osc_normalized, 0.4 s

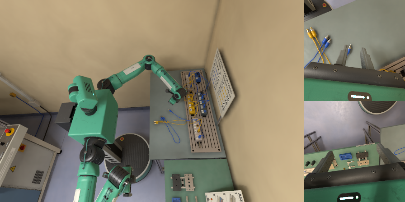R 298 -386 373, 0 0 -100, 0 100 0, 110. L 551 261 152, -38 27 -88, 57 82 1, 32. Base. Camera 527 -484 1298, -10 55 -83, 99 0 -12

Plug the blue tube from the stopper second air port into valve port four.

[0.001, -0.002, -0.001, 0.000, 0.000, 0.000, -1.00, 0.005, -0.056, -0.265, 0.210, 0.280, -0.167, 0.43, 0.000, 0.000, 0.000]
